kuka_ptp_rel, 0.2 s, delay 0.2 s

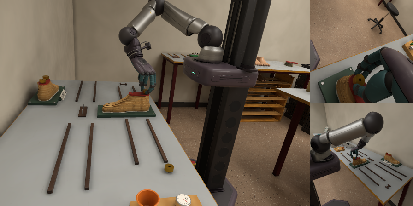R joints 50 69 71 113 146 -58 91, 368 99 105, -1 0 -100, -57 82 0, 16, tips 14 30 123, 24 61 125, 5 62 125, -10 43 56, -22 42 50. Torso joints 696. Base. Camera 561 948 378, -25 -90 -35, -97 23 10

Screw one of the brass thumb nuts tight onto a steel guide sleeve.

PTP_REL {A1 1.53, A2 -1.42, A3 -0.40, A4 2.00, A5 0.06, A6 4.58, A7 4.41}
GRIP(1.6)
SET_thumb({thumb_x -0.9, thumb_y -0.7, thumb_z 1.2})
